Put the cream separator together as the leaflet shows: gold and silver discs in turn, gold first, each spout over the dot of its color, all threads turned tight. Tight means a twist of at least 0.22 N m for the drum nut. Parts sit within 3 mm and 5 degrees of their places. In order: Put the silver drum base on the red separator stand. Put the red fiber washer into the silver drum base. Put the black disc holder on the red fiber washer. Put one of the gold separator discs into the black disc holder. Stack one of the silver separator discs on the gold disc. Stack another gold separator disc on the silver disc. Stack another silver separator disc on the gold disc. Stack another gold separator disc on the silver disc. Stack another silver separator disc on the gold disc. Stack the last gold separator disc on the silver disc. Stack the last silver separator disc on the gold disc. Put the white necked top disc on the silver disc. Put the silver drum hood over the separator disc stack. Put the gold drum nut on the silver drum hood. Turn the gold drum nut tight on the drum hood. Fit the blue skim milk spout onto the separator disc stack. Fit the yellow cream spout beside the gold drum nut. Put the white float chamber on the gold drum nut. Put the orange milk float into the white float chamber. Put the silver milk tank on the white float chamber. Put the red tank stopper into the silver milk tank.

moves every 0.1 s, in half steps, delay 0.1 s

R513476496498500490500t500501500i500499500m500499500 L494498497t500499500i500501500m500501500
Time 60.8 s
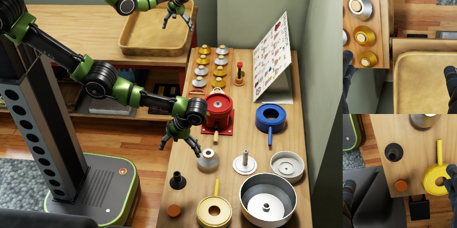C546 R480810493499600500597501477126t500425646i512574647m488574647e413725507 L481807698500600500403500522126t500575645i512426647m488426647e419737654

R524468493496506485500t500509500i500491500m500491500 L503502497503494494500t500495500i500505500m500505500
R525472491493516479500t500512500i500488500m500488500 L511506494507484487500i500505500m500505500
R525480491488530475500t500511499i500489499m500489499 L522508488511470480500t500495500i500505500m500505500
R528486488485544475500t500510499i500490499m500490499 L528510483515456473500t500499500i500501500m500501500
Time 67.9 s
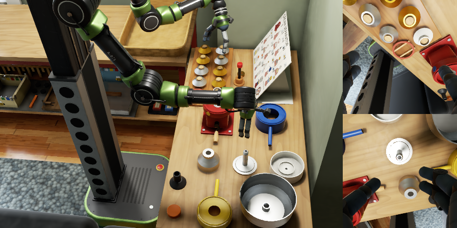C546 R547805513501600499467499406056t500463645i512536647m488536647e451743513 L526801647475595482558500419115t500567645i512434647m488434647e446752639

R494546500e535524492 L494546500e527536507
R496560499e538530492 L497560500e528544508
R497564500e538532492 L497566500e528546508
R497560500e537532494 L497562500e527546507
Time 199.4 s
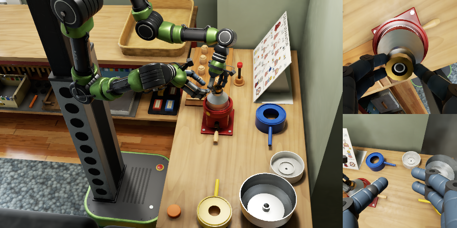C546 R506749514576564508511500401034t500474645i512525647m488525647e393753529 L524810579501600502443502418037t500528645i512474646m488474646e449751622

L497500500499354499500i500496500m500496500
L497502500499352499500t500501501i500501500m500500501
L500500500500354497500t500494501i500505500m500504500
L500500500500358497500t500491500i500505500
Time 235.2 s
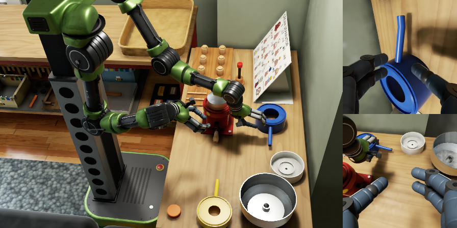C546 R505794514576564508510500401034t500474645i512525647m488525647e394798529 L567845552573568491436572529034t500526646i512475647m488475647e464786603

L511512500t500497500i500503500m500503500
L525526497499498499500t500495500i500505500m500506500
L541538495t500498500i500502500m500502500
L547546495t500492498i500506498m500507498
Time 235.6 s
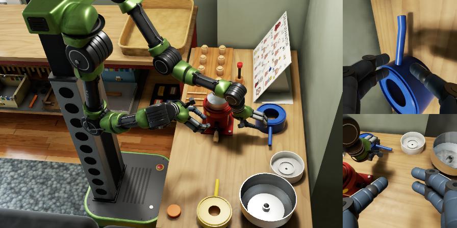C546 R505794514576564508510500401034t500474645i512525647m488525647e394798529 L570847552573568491436572528027t500522646i512478647m488478647e466785602

L544544498500498500500t500498500i500502500m500502500
L535538501t500494498i500505499m500506498
L518522504t500499501i500501501m500502501
L504508504500502500500t500497501i500504501m500504501
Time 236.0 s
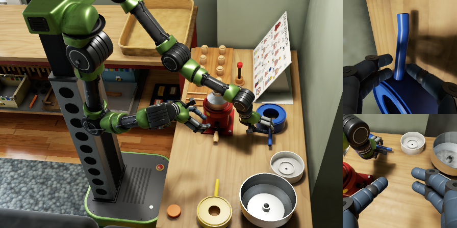C546 R505794514576564508510500401034t500474645i512525647m488525647e394798529 L579855551573568492436572527018t500518644i512482646m488483646e476777597

Lt500498501i500504501m500503501
Lt500496500i500505500m500501500
Lt500495500i500501499
Lt500497499i500504499m500504499
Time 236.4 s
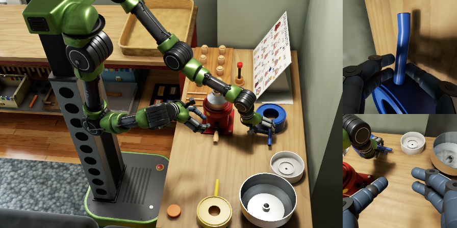C546 R505794514576564508511500401034t500474645i512525647m488525647e394798529 L580856551573568491436572528013t500514646i512484647m488484647e479774596

Lt500486494i500513495m500514495
Lt500477486i500522490m500522490
Lt500472483i500525488m500525488
L492494506500500500500
hold
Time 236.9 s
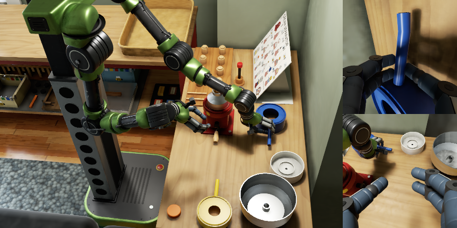C546 R505794514576564508511500401034t500474645i512525647m488525647e394798529 L580856551573568491436572528008t500512644i512486646m488487646e479774596

hold
R497500500 L492490506m500523489
R497490500e524492484 L492480506e532452484
R497474500e524476484 L492466506e534436483
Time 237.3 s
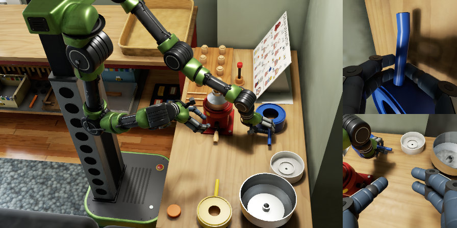C546 R505794514576564508511500401034t500474645i512525647m488525647e394798529 L580856551573568491436572528008t500512644i512486646m488487646e479774596

R496458501e524460484 L492450506e534420483
R496444501e528454483 L492436506e530418487
R496438501e529452481 L489430506t500482490i500517492e525420488
R497438503e529452481 L492432506i500513494m500513494e530416487
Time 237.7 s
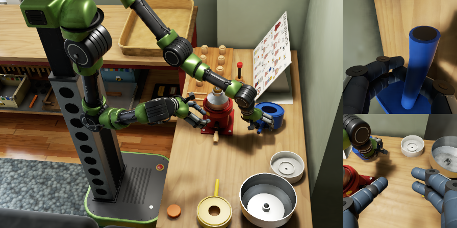C546 R505786514576564508511500401034t500474645i512525647m488525647e394792529 L580848551573568491436572528000t500499637i512498642m488498642e478769596

R499444501e528452483 L493438504e532412484
R499520501e508486491 L492516506i500514493m500514493e560414467
Re517522488 Lt500486492e545472477
R496542501e529552481 Li500514493m500514493e527520490
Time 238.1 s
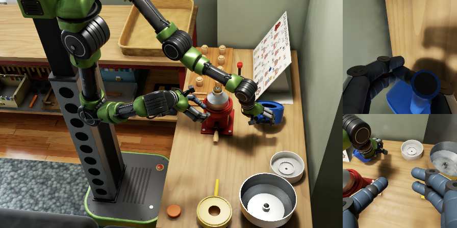C546 R505782514576564508510500401034t500474645i512525647m488525647e394784529 L580844551573568491436572528000t500499638i512498642m488498643e479760596

Li500514493m500514493
hold
L493492504t500490493i500511494m500511494
R496508501e524510484 Lt500495497i500507497m500507497e531474485
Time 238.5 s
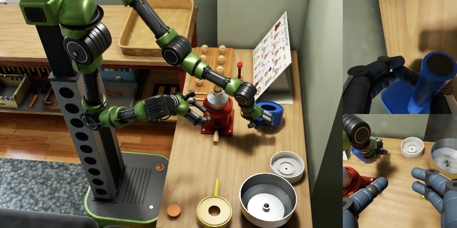C546 R506784514576564508511500401034t500474645i512525647m488525647e395790529 L579846551573568491436572528000t500499639i512498643m488498643e477767596

R496518501e524520484 Lt500501500i500502499m500502499e527490490
R497530500e525532483 Lt500506503i500497502m500497502e522506491
R497538500e527540484 L497496503t500510505i500494503m500494503e521518493
R497542500e527546484 Li500494502m500494502e521524493
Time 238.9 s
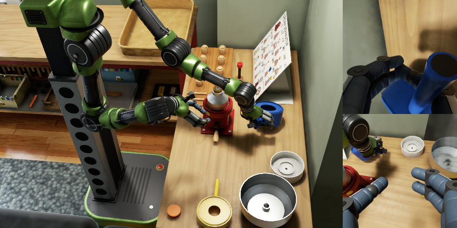C546 R505787514576564508510500401034t500474645i512525647m488525647e394792529 L579846551573568491436572528000t500502640i512496644m488496644e476770597

R496544501e525550483 Lt500506503e520528494
R496542501e525548483 L496498504t500493497i500505498m500505498e521524493
R496540501e524542484 L497500503t500481490i500515493m500515493e522518491
R499532501e524534484 Lt500475484i500521489m500521489e524508490
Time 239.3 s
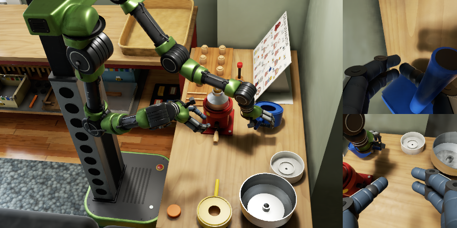C546 R505795514576564508511500401034t500474645i512525647m488525647e395799529 L579846551573568491436572528000t500505642i512494645m488494645e475779598

R499522501e524522484 L496500501t500482488i500516491m500516491
Lt500490494i500509495m500509495
R496504501 Lt500497498i500504498m500504498
Lt500503502i500499501m500499501
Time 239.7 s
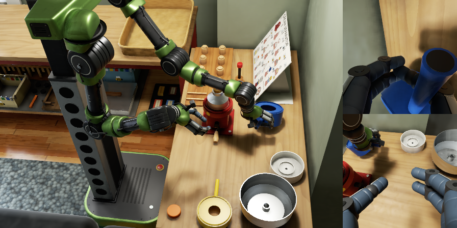C546 R506798514576564508511500401034t500474645i512525647m488525647e395803529 L579846551573568491436572528000t500500639i512498643m488498643e474784598

Lt500508504i500494503m500495503
Lt500509504i500493503m500494503
hold
Li500498501
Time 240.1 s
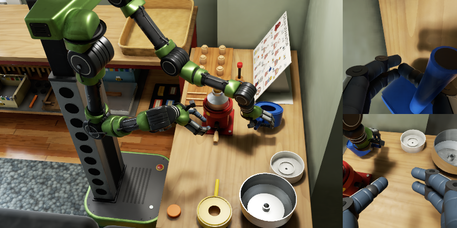C546 R505798514576564508511500401034t500474645i512525647m488525647e395803529 L579846551573568491436572528000t500508643i512492646m488493646e474784598

Lt500500501m500499500
L494502500t500501501i500499500m500498500
L490510493500502500500t500507501i500493500m500492500
L487518485500502503500t500514501i500486500m500485500
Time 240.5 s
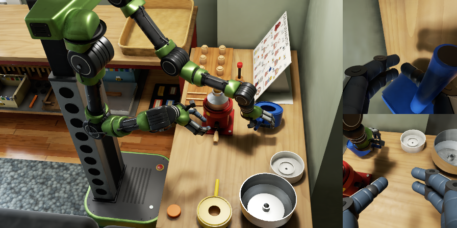C546 R505798514576564508511500401034t500474645i512525647m488525647e395803529 L579846551573568491436572528003t500510644i512491647m488491647e474784598

L484522482500504503500t500515501i500485500m500485500
L484524482500504503500t500512500
L483526483501504504500t500508500i500495500
L484528488
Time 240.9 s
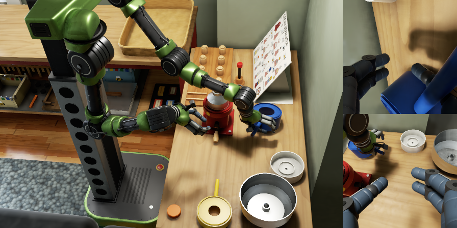C546 R505798514576564508511500401034t500474645i512525647m488525647e395803529 L577850547571569490436571529034t500527645i512476647m488476647e475783596

L484528490501502504500
L484526496t500500501
L486522497500502503500t500499501
L486518500500502503500t500498500
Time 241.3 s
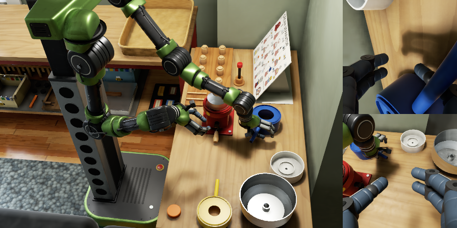C546 R505798514576564508511500401034t500474645i512525647m488525647e395803529 L576855545570571490435569531038t500530646i512475647m488475647e477780594

Lt500497500
L486500506501504504500t500497500
L478496512503508508500t500498500
L466496515504512513500
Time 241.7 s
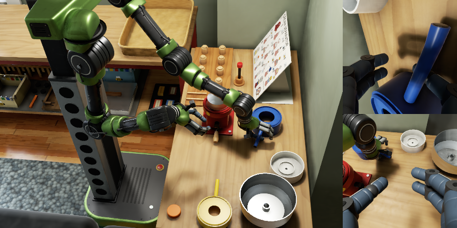C546 R505798514576564508511500401034t500474645i512525647m488525647e395803529 L575857544568572489434568532035t500527646i512475647m488475647e477780593

L458496518504514515500
L456494519506514517500
L456494519505514518500
L459490519506516520500
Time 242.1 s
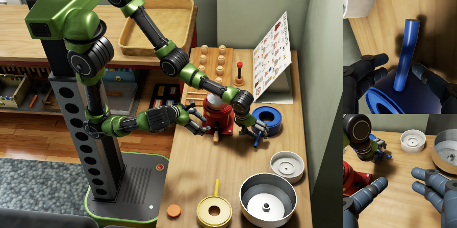C546 R505798514576564508511500401034t500474645i512525647m488525647e395803529 L568857547560578486431560539035t500527646i512475647m488475647e474783596

L462480522506518523500
L469468526507520524500
L479456527507520524500m500501500
L486452526507520521500
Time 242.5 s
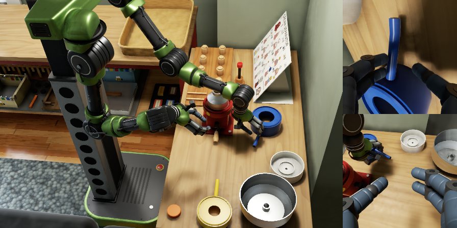C546 R505798514576564508511500401034t500474645i512525647m488525647e395803529 L562853550548586483428549549035t500527646i512475647m488474647e473785599

L492454523506518520500
L493466518504512515500
L496480510503506508500
hold
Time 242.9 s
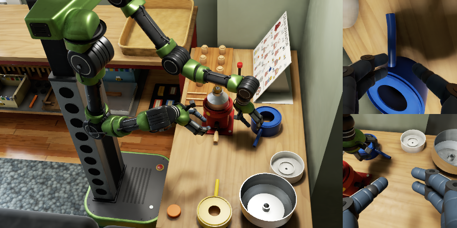C546 R505798514576564508511500401034t500474645i512525647m488525647e395803529 L561847554536591482428540557034t500527646i512475647m488475647e476783599

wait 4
L497500503
L499500504
hold
L497500503
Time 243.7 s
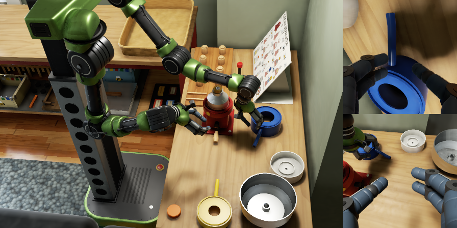C546 R505798514576564508511500401034t500474645i512525647m488525647e395803529 L561846554536592483428539558034t500527646i512475647m488475647e477782599

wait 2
L501504493497494497500t500494500i500505500m500505500
L508510486497486494500
L517524480496484493500t500496499i500502500m500502500
L522536480497484494500t500488495i500509497m500510497
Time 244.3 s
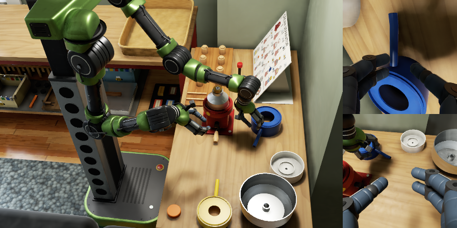C546 R505798514576564508511500401034t500474645i512525647m488525647e395803529 L562847553537591483427540555027t500523646i512478647m488478647e477782598

L521542484t500499500i500501500m500501500
L514538491t500499501i500503500m500503500
L504524499t500500502i500502501m500502501
L496510504500502497500t500497501i500504501
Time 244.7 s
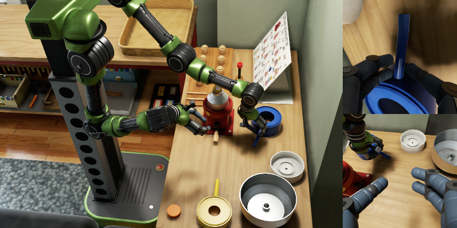C546 R505798514576564508510500401034t500474645i512525647m488525647e395803529 L567854549541590485424543550019t500518645i512482646m488482646e483775594

Lt500496500i500504500m500504500
Lt500495500i500505500m500504500
L492496506500500500500t500499500i500501500m500501500
Lt500488495i500509497m500508497
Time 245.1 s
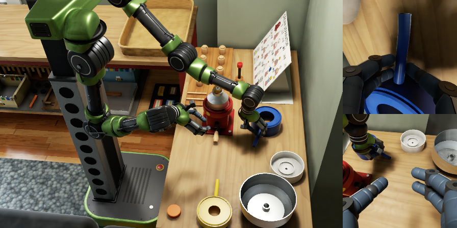C546 R505798514576564508511500401034t500474645i512525647m488525647e395803529 L568855549541590485425543550013t500515646i512485647m488485647e483775594

Lt500477488i500518492m500517492
Lt500471482i500524488m500523489
Lt500472483
Lt500473484i500525488m500523489
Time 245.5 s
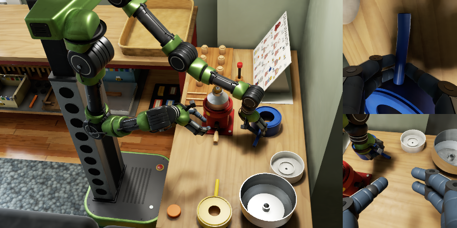C546 R505798514576564508511500401034t500474645i512525647m488525647e395803529 L568856549541590485425543550009t500513644i512486646m488487646e484774594

hold
hold
L492494506
hold
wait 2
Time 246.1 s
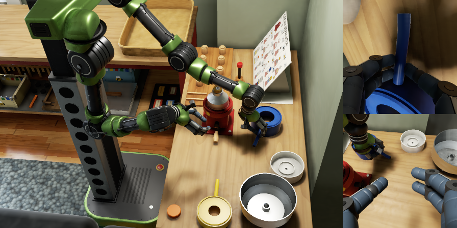C546 R505798514576564508511500401034t500474645i512525647m488525647e395803529 L568855549541590485425543550009t500512644i512486646m488487646e483774594

L490488504500500497500
L490482504503500494500
L492478503504500493500
L494476503504500493500
L493476504504500493500
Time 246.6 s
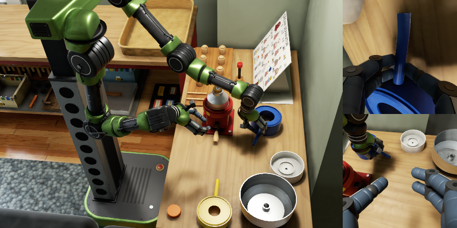C546 R505798514576564508511500401034t500474645i512525647m488525647e395803529 L567853549543589485426544550009t500512644i512486646m488486646e482776594

L493476504503500491500
L493482504504500493500
hold
hold
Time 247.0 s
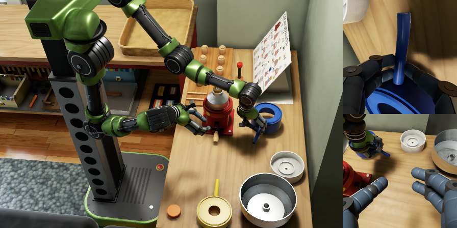C546 R505798514576564508511500401034t500474645i512525647m488525647e395803529 L567850549547587487428546551009t500512644i512486646m488486646e479779595

hold
hold
hold
L497498503
Lt500474486
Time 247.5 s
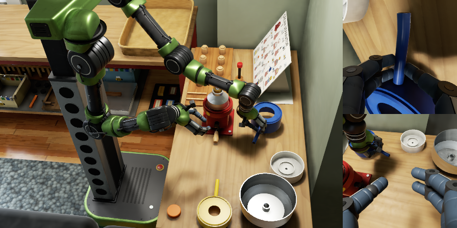C546 R505798514576564508511500401034t500474645i512525647m488525647e395803529 L567850549547587488428546552009t500512644i512486646m488486646e479779595

hold
L494498503
L494498503
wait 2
R497498500 L494494503
R497488500e524490484 L494484503e528458488
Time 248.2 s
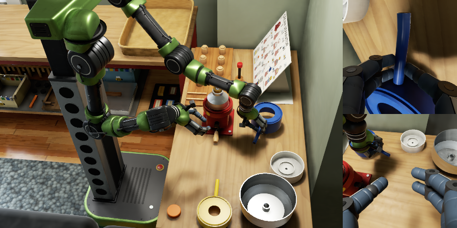C546 R505798514576564508511500401034t500474645i512525647m488525647e395803529 L568850549547587488428546552009t500512644i512486646m488486646e479778595

R497472500e524474484 L494468503e528440488
R496454501e525460483 L494450503e527426490
R496440501e529454481 L494436503e527422490
R496440501e529454481 L493436504e527420490
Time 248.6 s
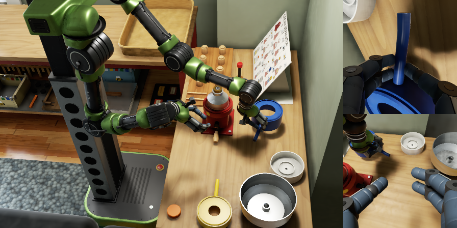C546 R505792514576564508511500401034t500474645i512525647m488525647e395799529 L568844549547587488428546552009t500512644i512486646m488486646e479775595

R496444501e528452483 L496440504e528418488
R496450501e525452483 L496446504e528418488
R497452500e524452484 L496448504e530418487
R497452500e524452484 L494448503e530418487
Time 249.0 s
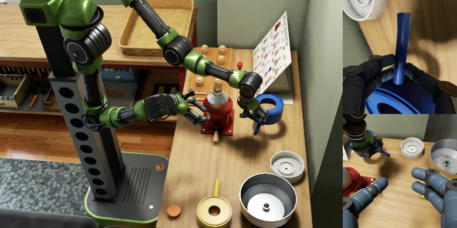C546 R505782514576564508511500401034t500474645i512525647m488525647e395791528 L568834549547587488428546552009t500512644i512486646m488486646e479766595

R496452501e524452484 L494448503i500525487m500524488e530416487
R497452503e524452484 L494448503e530416487
R497458503e522452486 L494452503e532414487
R496470501e518456487 L494464503e534418485
